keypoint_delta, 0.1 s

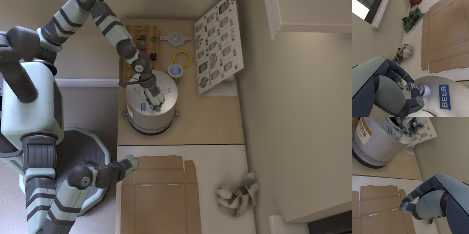R -60 1216 329, 0 100 0, 74 0 68, 0, tips 13 37 104, 14 46 105, 5 37 57, -8 35 50. L 24 1255 587, 0 100 -1, -65 1 76, 4, tips 15 -26 91, 15 -49 92, 6 -37 57, -8 -35 51. Base. Camera 2264, 8 91 40, 100 -9 0

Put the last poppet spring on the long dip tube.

R500500500497500497503500503t500502499i500497499m500500500r500500500 L500502499503499497498499504t500498499i501502498m500500500r500500500 B500500500
